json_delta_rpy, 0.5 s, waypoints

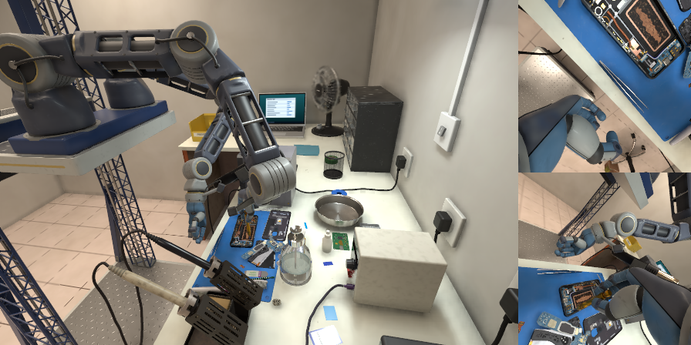R 648 -107 108, -8 9 -99, -59 80 12, 0, tips 14 34 103, 20 50 105, 4 45 103, -9 32 49. L 487 -124 23, 15 -94 -31, 10 -30 95, 13, tips 14 -21 91, 14 -58 91, 6 -36 62, -9 -34 55. Camera 813 -630 516, -21 87 -45, 98 20 -6

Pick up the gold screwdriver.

{"right": {"position": {"x": -3.8, "y": -1.9, "z": 2.4}, "rotation": {"roll": 0.7, "pitch": -0.4, "yaw": -63.2}, "grip": 0.00, "thumb": {"thumb_x": -1.1, "thumb_y": 8.7, "thumb_z": -3.2}, "index": {"index_x": -1.4, "index_y": -6.6, "index_z": -2.1}, "middle": {"middle_x": 0.1, "middle_y": -2.8, "middle_z": -1.4}, "ring": {"ring_x": 0.0, "ring_y": 0.2, "ring_z": -0.2}}, "left": {"thumb": {"thumb_x": 0.0, "thumb_y": 0.1, "thumb_z": 0.0}, "index": {"index_x": 0.0, "index_y": 0.1, "index_z": 0.0}, "middle": {"middle_x": 0.0, "middle_y": 0.1, "middle_z": 0.0}, "ring": {"ring_x": 0.0, "ring_y": 0.0, "ring_z": 0.1}}}
